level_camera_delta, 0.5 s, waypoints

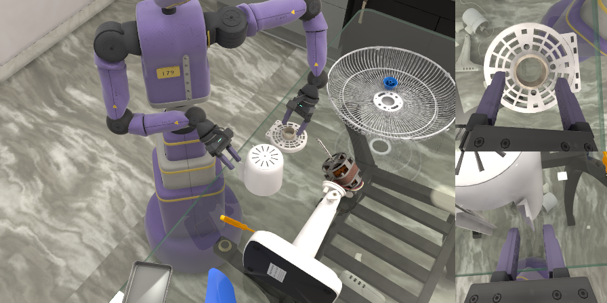R 6 1188 900, 63 65 -44, -57 0 -82, 26. L 199 1209 1060, -38 86 -33, -65 0 76, 56. Camera 1259, -1 78 62, 100 1 0

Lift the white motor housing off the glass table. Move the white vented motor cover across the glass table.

R512513492500500499500 L493518493501500500500
